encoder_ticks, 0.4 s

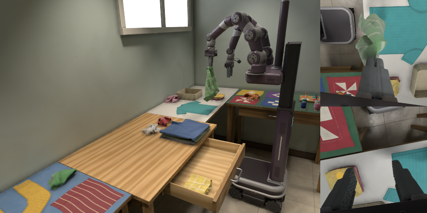R joints -5 17 19 125 0 19 4, 343 -165 1077, 0 0 -100, 0 100 0, 59. L joints -17 14 17 92 0 55 -85, 439 73 1209, 1 0 -100, 98 -19 1, 2. Torso joints 861. Base. Camera -228 1831 1485, 54 -78 -32, -83 -55 -7
1994,2238,2266,3472,2049,2266,2099,59,1857,2212,2246,3098,2050,2677,1086,2,861,0,0,2048

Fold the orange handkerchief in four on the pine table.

1990,2236,2266,3474,2047,2266,2104,59,1860,2212,2245,3098,2052,2680,1082,0,861,-8,6,2047
